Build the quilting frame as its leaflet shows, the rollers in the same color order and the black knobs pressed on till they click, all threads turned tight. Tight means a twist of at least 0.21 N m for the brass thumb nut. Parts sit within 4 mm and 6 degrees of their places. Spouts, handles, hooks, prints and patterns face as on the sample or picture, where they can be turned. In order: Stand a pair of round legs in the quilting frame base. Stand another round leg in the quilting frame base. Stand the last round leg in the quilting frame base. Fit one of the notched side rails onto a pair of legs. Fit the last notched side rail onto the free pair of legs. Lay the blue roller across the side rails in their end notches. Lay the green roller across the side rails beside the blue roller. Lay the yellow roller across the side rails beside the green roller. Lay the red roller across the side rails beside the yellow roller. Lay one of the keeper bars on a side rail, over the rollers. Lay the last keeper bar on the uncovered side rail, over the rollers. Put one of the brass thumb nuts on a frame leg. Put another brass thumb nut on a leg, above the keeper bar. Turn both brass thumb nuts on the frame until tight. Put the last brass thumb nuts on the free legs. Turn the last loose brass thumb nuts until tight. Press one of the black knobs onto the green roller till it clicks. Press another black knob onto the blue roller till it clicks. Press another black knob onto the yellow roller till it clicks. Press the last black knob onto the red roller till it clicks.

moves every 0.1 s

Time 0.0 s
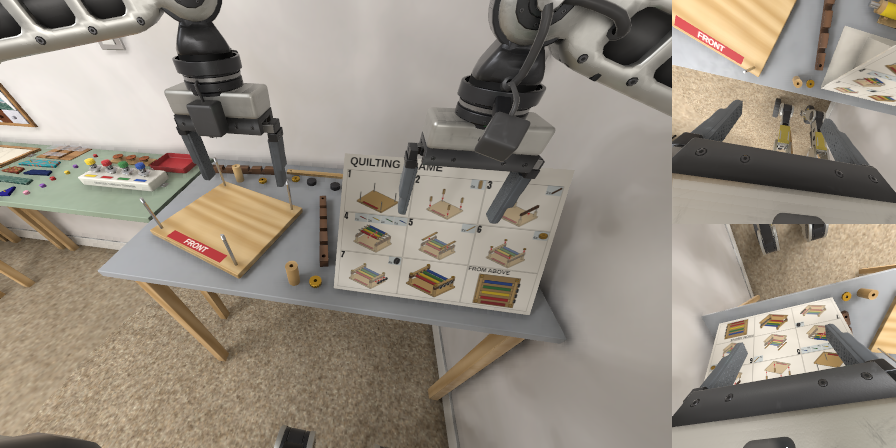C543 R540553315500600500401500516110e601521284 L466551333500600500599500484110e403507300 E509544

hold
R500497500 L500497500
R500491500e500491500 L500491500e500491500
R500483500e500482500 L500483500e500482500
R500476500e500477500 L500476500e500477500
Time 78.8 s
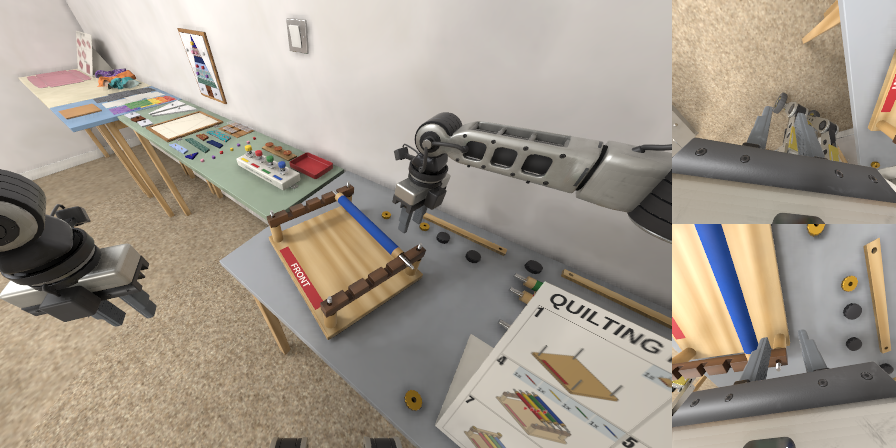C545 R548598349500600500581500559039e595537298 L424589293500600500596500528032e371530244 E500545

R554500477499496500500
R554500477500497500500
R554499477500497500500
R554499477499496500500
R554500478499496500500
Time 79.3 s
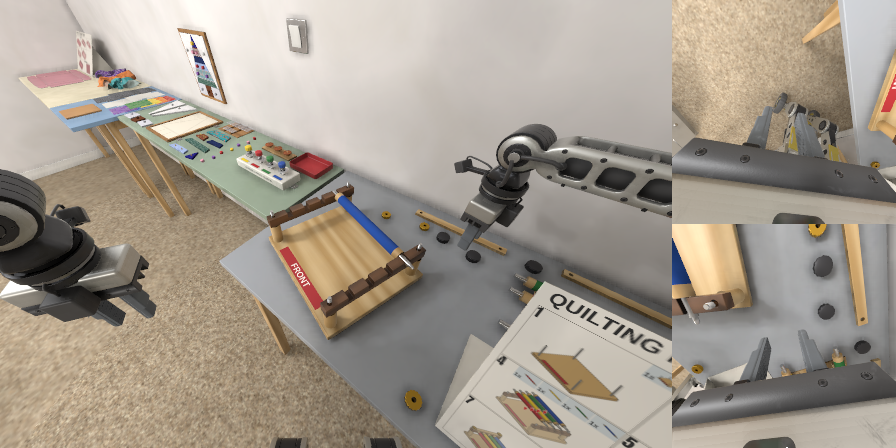C545 R577598336499600500576500564039e616535278 L424589293500600500596500528032e371530244 E500545

R554500478500496500500
R554499477500496500500
R554499477500496499500
R553500478499496499500
R553500478499496500500
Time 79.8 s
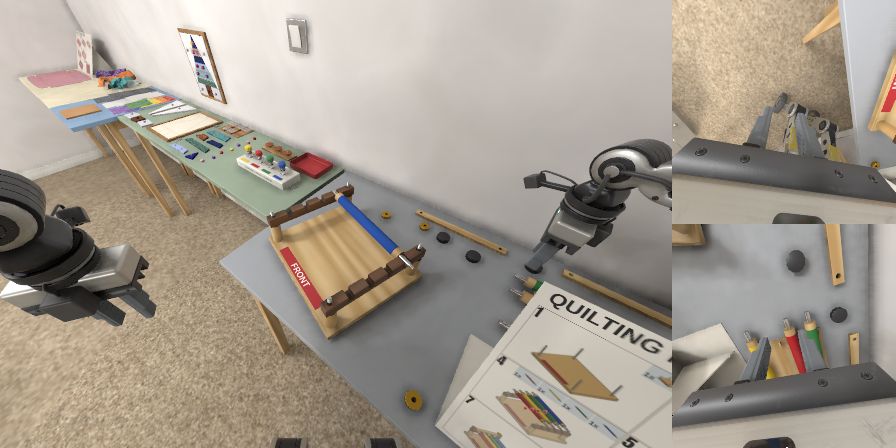C545 R607597323500600500571500570039e627533257 L424589293500600500596500528032e371530244 E500545

R554499478500496500500
R554499477500496500500
R553499477500496500500
R553499478500496500500
R546503481500497499500
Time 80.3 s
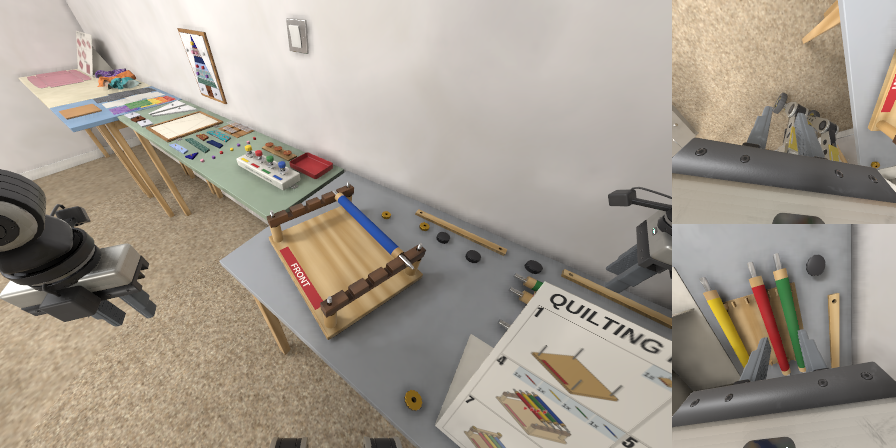C545 R635597311499600500566500575039e631531241 L424589293500600500596500528032e371530244 E500545

R532509487500498499500
R518509493
R508505497
hold
hold
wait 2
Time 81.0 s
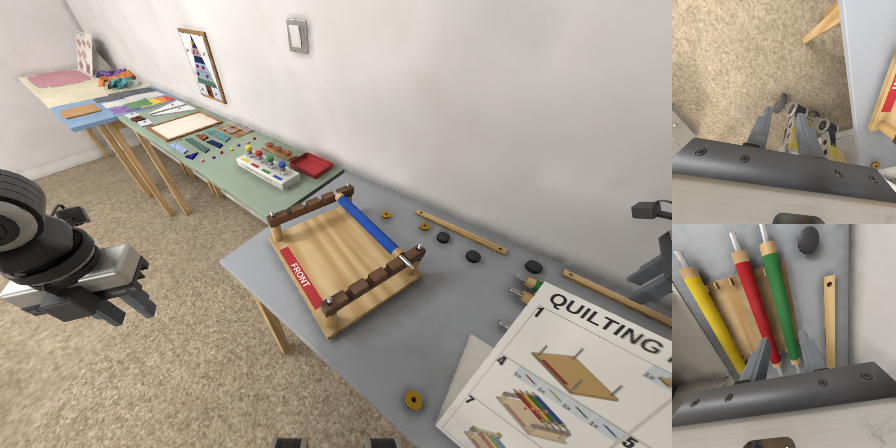C545 R642600308500600500565500576039e631530238 L424589293499600500596501528032e371530244 E500545

R500511500
R500524500500499500500
R500536501
R500543501
R500542500
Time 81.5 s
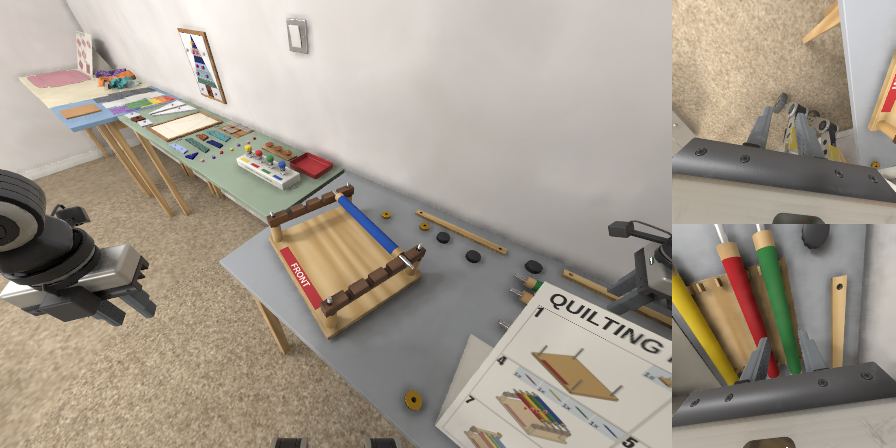C545 R642614308500600500565500576039e630533242 L424589293499600500596500528032e371530244 E500545

R500537500
R500527501
R500518500500500500500
R500509500e500499507
Re499498502
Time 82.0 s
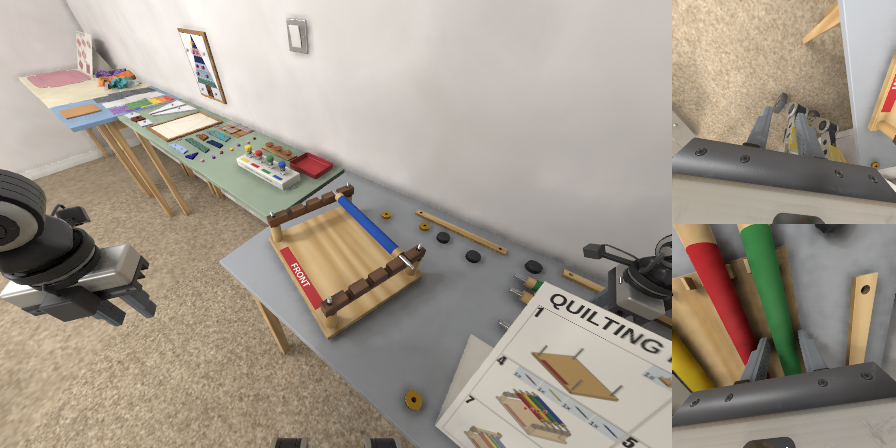C545 R642627308500600500565500576039e629536248 L424589293499600500596501528032e371530244 E500545

hold
R500500498
hold
R500500500500500500461
hold
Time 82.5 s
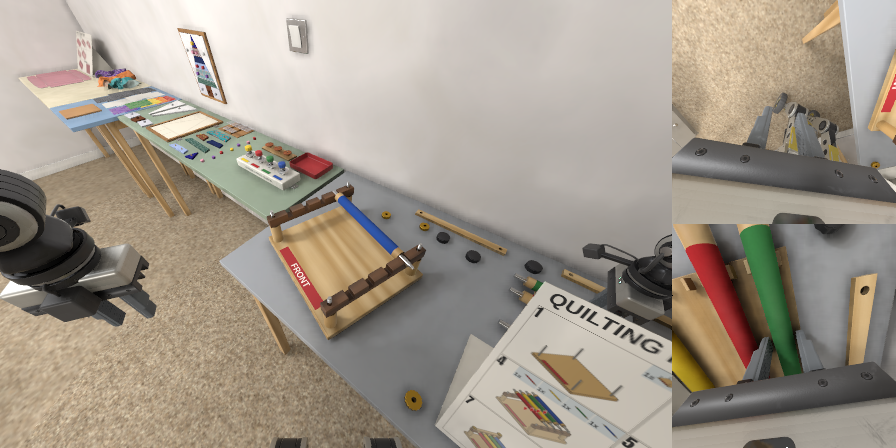C545 R642627308500600500565500576025e629536247 L424589293499600500596501528032e371530244 E500545

R500500500
hold
R500497500
R500485500
R500470501
R500454500
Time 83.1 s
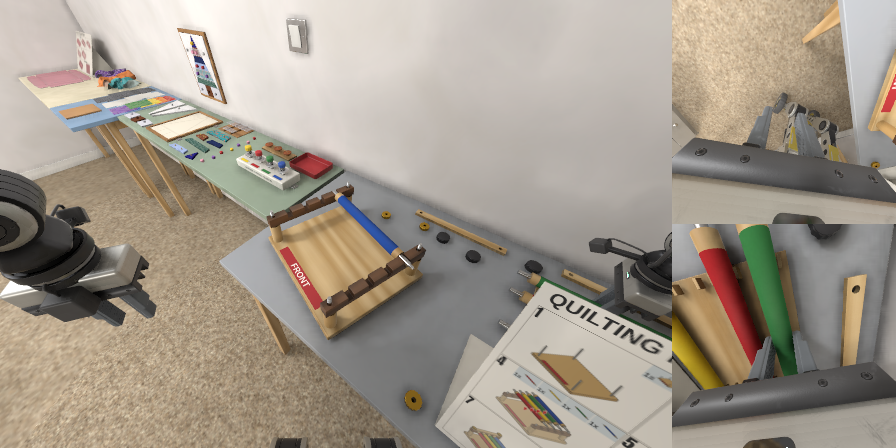C545 R642621308500600500564500576025e630534245 L424589293499600500596501528032e371530244 E500545

R499445500
R495443502
R488446504
R473458509499502500500
R458472514500503500500
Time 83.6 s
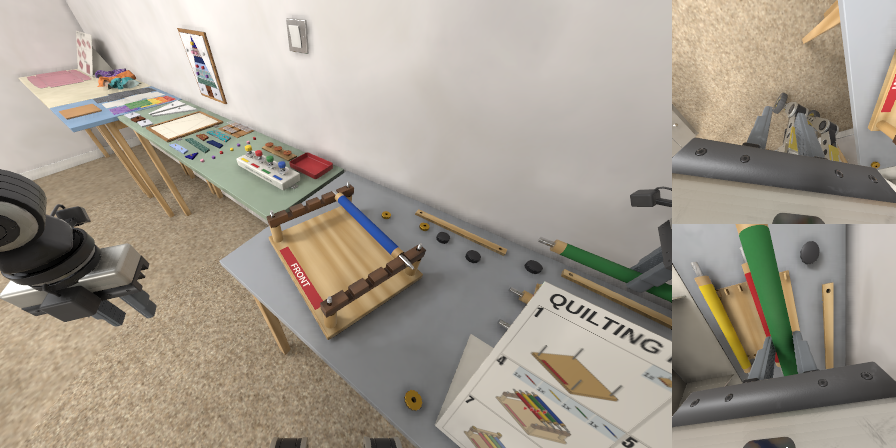C545 R636593310500600500566500576025e631530239 L424589293499600500596501528032e371530244 E500545

R449486518500503500500
R446496518500504501500
R444500518500504501500
R444500518500503500500e494501531
R444500518500503500500e492500535
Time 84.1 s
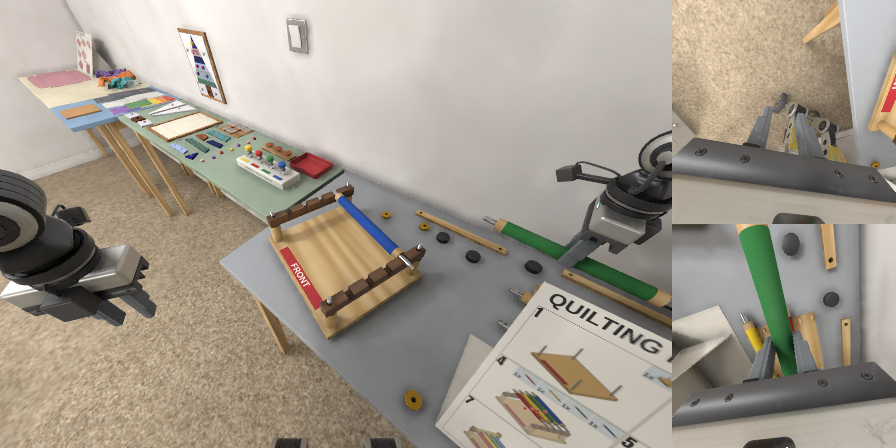C545 R607590320500600500570500571025e629532251 L424589293499600500596501528032e371530244 E500545

R445500518500504500500e489501536
R445499518500504501500e486504537
R445499518500504501500e482502540
R445500518500504500500
R445500518500504500500
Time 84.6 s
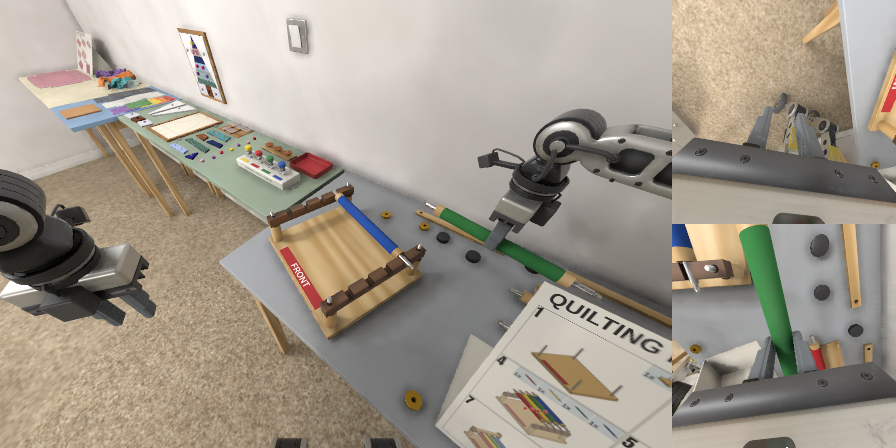C545 R578590330500600499575500566025e620532273 L424589293499600500596501528032e371530244 E500545

R445499518500503501500
R445499518501503501500
R444499519501504500500
R444500518500504500500
R445500518500503500500
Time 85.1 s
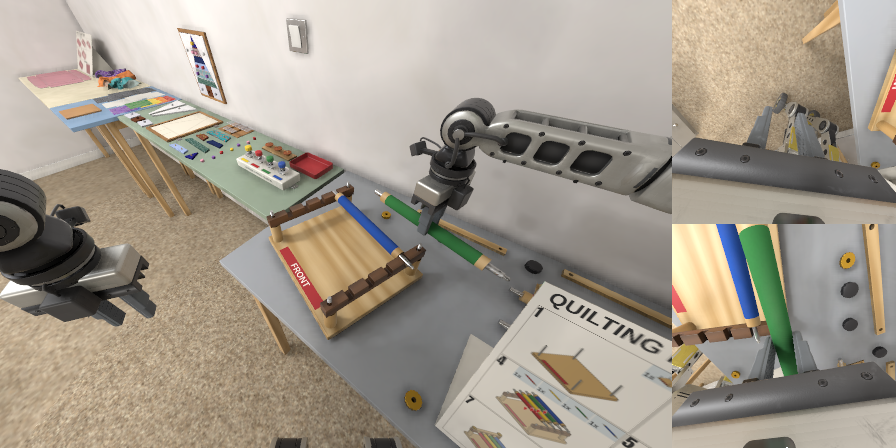C545 R547590340500600499580500560025e602534294 L424589293499600500596501528032e371530244 E500545

R445499518501503500500e454498529
R445499518501504500500e452498525
R445500518500504501500e450498521
R448508517500503501500e450504516
R454515515501503500500e451508512
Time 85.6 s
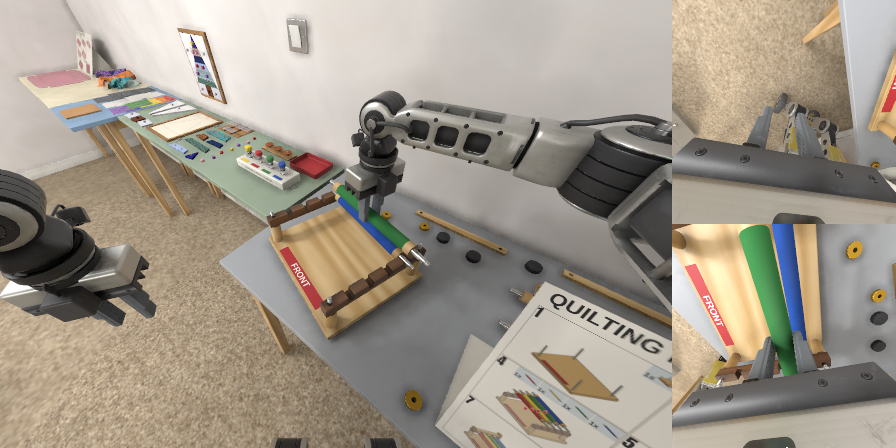C545 R518591351500600499584501555025e575534307 L424589293499600500596501528032e371530244 E500545

R471523509e469510505
R488526505e485513501
R498518502e495510500
R500506500
hold
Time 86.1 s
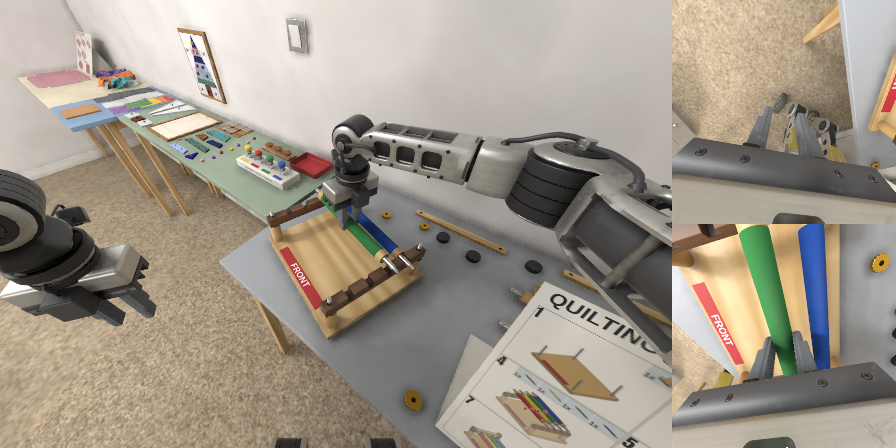C545 R510600353500600500584500554025e566539308 L424589293499600500596501528032e371530244 E500545

hold
R501509501500501500500
R501517501
R501518500
R501512500
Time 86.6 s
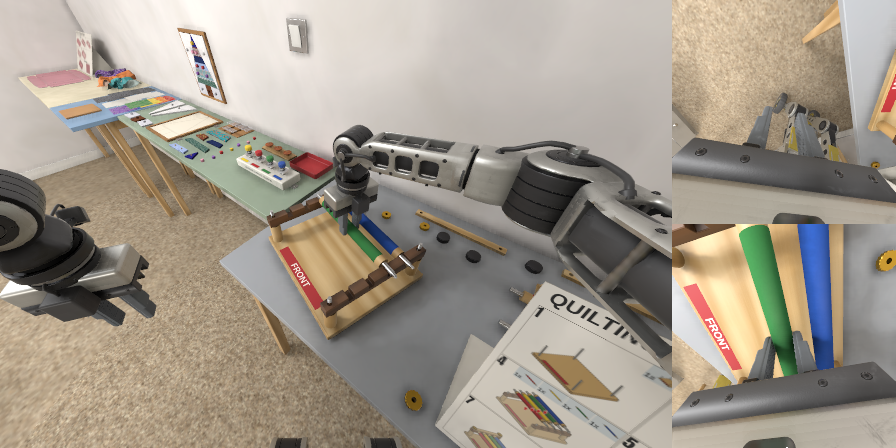C545 R510606353500600500585500553025e565542308 L424589293499600500596501528032e371530244 E500545

R500506500
hold
R500500500
hold
R500500500500500500514
hold
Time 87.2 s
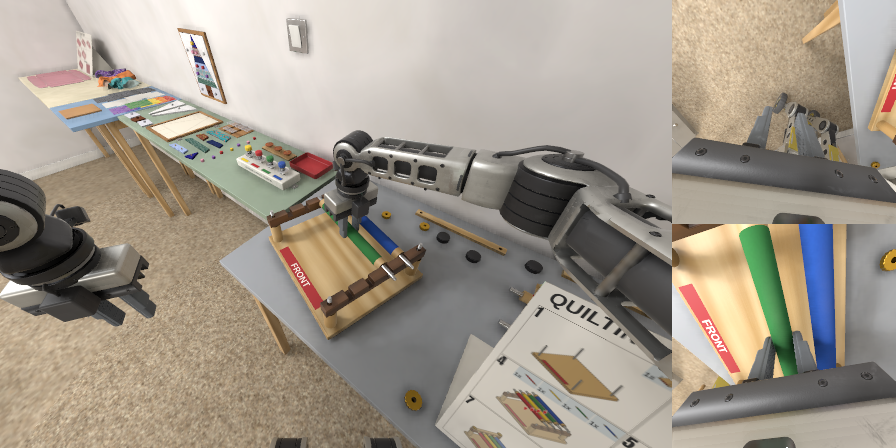C545 R510607354500600500585500553038e565542308 L424589293499600500596501528032e371530244 E500545

hold
hold
R500498500
R500485500
R501469499
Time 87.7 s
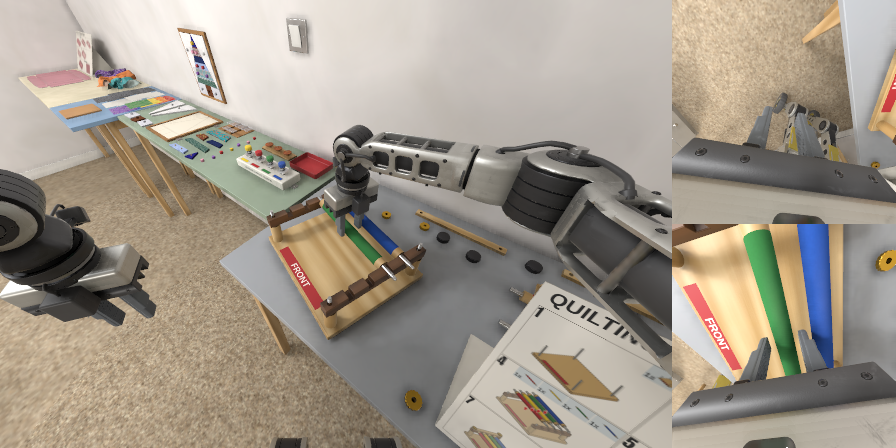C545 R510603353500600500585500553039e565541308 L424589293499600500596501528032e371530244 E500545

R506455496
R515450491500499500500
R529461481500497500500
R541477472499496500500
R548491468499496500500
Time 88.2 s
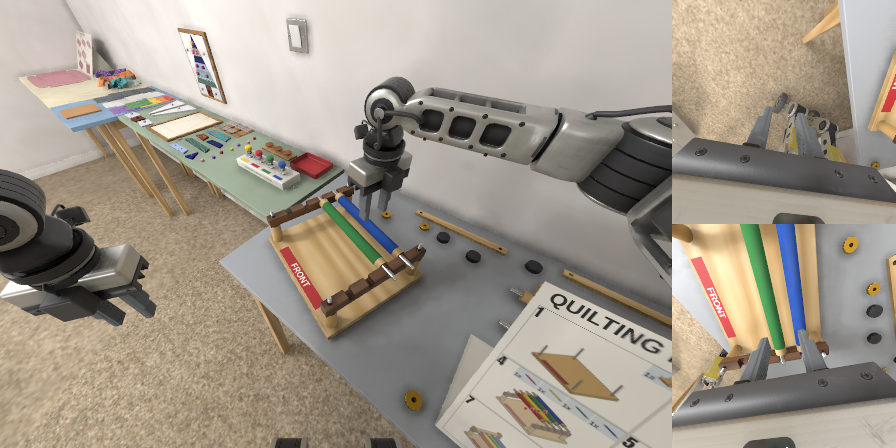C545 R524584344500600500583500556039e581531305 L424589293500600500596500528032e371530244 E500545

R550498467499496500500
R551501465499496500500
R551501465499496500500
R551501466499496500500
R550501466499496500500
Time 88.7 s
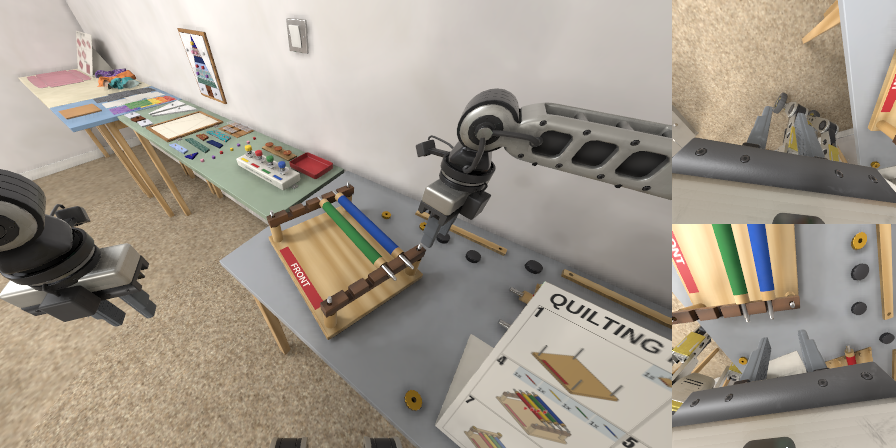C545 R551583325499600500578500562039e609532287 L424589293500600500596500528032e371530244 E500545

R550502466500496499500
R551502466500496499500
R551501466499496500500
R550500466499496500500
R550500466499495500500
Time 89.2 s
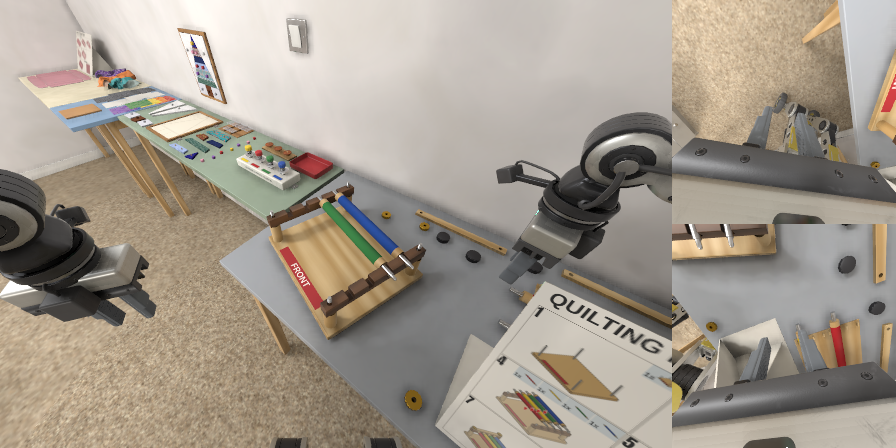C545 R578583307500600501573500568039e627531258 L424589293500600500596500528032e371530244 E500545

R550501466499495500500
R550501466499496499500
R550500466500496499500
R550501466500496500500e496496439
R549504467500496500500e492500445
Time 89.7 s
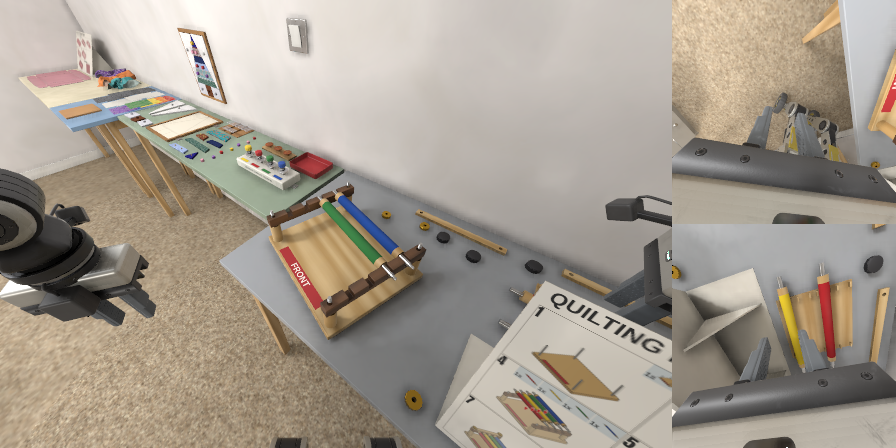C545 R605584288499600500567500574039e630528223 L424589293500600500596500528032e371530244 E500545

R543518471500497500500
R535531477500497499500
R521536486499498499500
R509531494
R502519499
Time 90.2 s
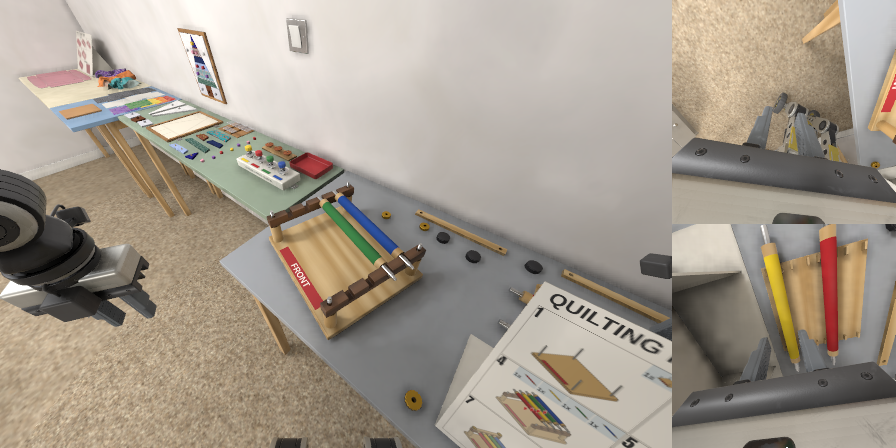C545 R618599279500600500565500576039e626527210 L424589293499600500596501528032e371530244 E500545

hold
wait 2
R500500500
R500502500
R500511500
R500523500
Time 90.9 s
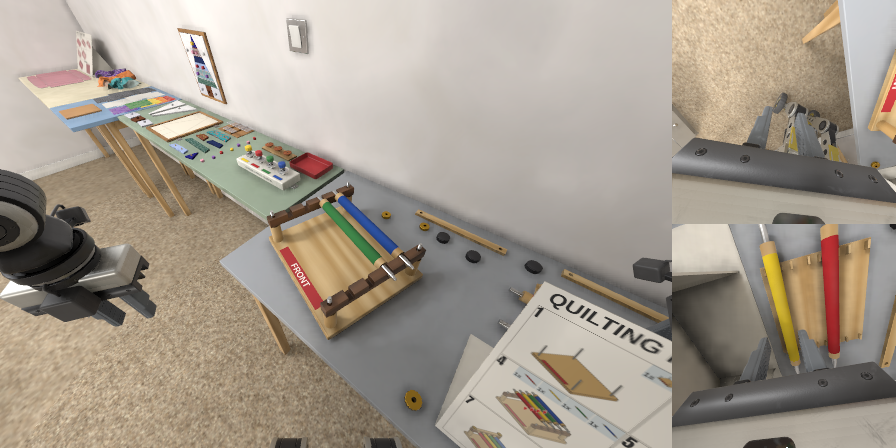C545 R618602279500600500565500576039e627526211 L424589293499600500596500528032e371530244 E500545

R501535501
R501543501e506505516
R501542500
R500536500
R500527499
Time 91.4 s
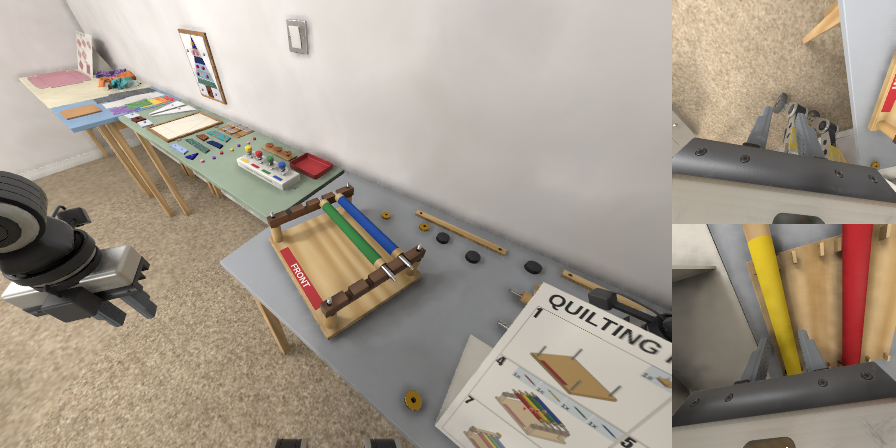C545 R618623279500600500565500576039e629529220 L424590293499600500596501528032e371530244 E500545

R500518500
R500509500
hold
hold
R500500500500500500461
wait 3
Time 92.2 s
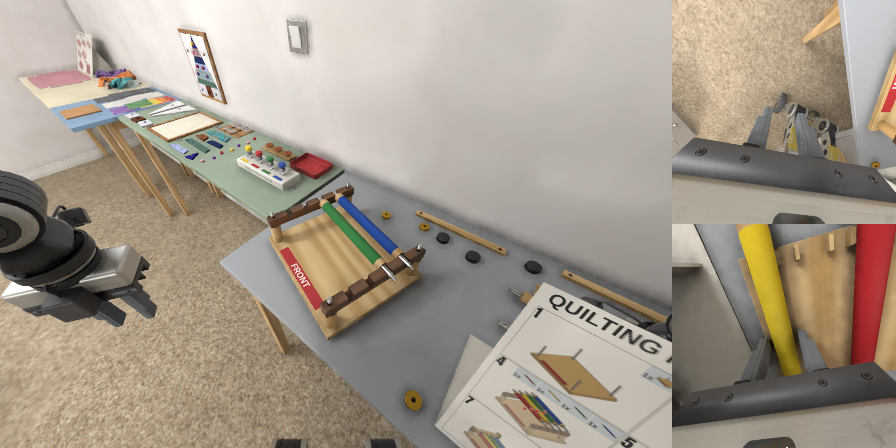C545 R618628280500600500565500576039e630529223 L424590293499600500596501528032e371530244 E500545

hold
hold
hold
hold
R500497500
R500484500
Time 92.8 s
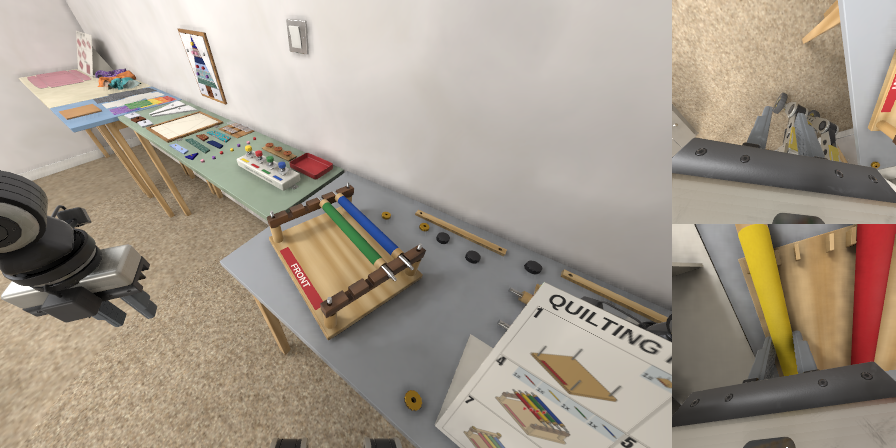C545 R618627279500600500565500576025e630529223 L424590293499600500596501528032e371530244 E500545

R500469500
R500454500
R500445500e493498473
R500441500e493501476
R500441500e494502482
